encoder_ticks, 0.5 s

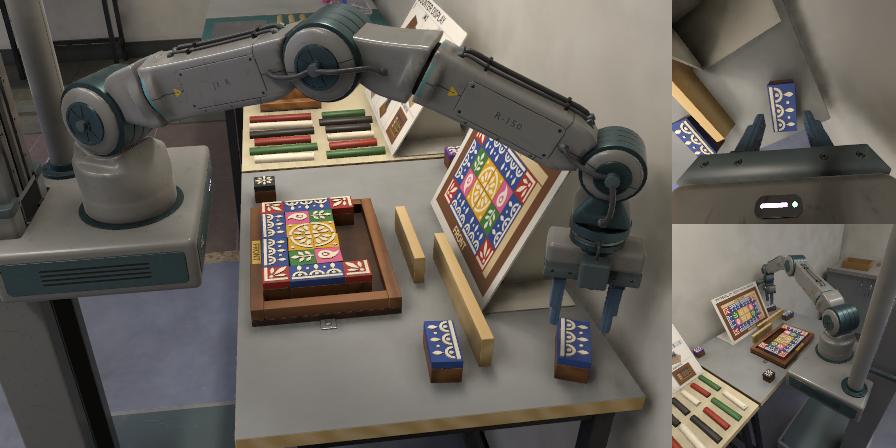R joints 29 66 5 47 -5 67 -93, 680 -323 76, 0 1 -100, 93 -38 0, 53. Torso joints 532. Base. Camera 308 -972 640, 7 85 -52, 99 -10 -3
2384,2800,2105,2583,1994,2814,986,53,532,0,0,2048

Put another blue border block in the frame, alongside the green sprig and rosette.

2381,2826,2103,2598,1991,2767,991,53,532,0,0,2048
